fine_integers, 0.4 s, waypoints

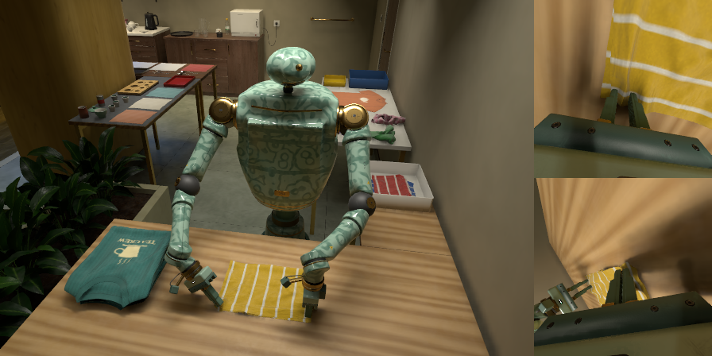R 540 -156 825, 23 67 -71, -22 -67 -71, 2. L 514 142 815, 1 -3 -100, -100 -1 -1, 20. Base. Camera 1331 146 1801, -85 -15 -51, -17 99 0
53972,-15627,82494,-23353,3736,-1676,192,51435,14220,81475,22190,-22013,476,1974,0,0,0

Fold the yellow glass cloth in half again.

54179,-15160,82917,-23356,3749,-1666,1992,52363,14331,81330,22180,-22012,464,3566,3,6,2
